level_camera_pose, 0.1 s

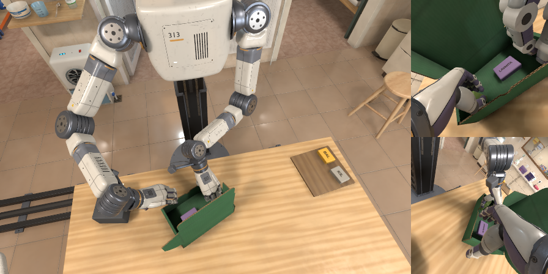R -202 830 288, 0 100 0, 87 0 49, 89, tips 15 -5 124, 21 99 125, 4 99 125, -12 99 122, -28 98 106. L -33 917 341, 0 100 -1, -49 0 87, 12, tips 17 -34 121, 20 -58 123, 4 -65 124, -12 -72 121, -28 -90 109. Base. Camera 1762, -3 82 56, 100 4 0
R450707322500600500587500549089t500500500i500500500m500500500r500500500l500500500 L492729335500600499451500587012t500500500i500500500m500500500r500500500l500500500 B500500500

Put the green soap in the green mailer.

R449707322500600500587500549089l500501499 L492731336500600500451500587008t500499500i500503500m500502500
